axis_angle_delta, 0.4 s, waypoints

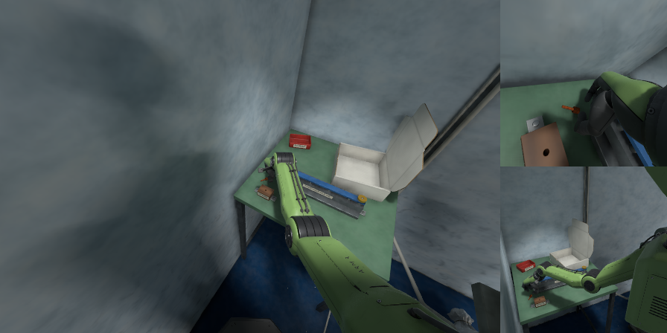R 714 -76 26, 1 0 -100, 98 17 1, 14, tips 18 27 106, 17 68 107, 6 43 74, -10 40 66. Base. Head 1 45. Camera 131 1 677, 70 1 -71, 2 -100 0

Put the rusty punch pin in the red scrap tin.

position: -0.1 0.5 -2.2; rotation: -0.09 0.71 0.70 1.0; gripper: 1.4; thumb: 0.0 0.0 0.0; index: 0.0 0.0 0.0; middle: 0.0 0.0 0.0; ring: 0.0 0.0 0.0
base: 0.0 0.0 0.0
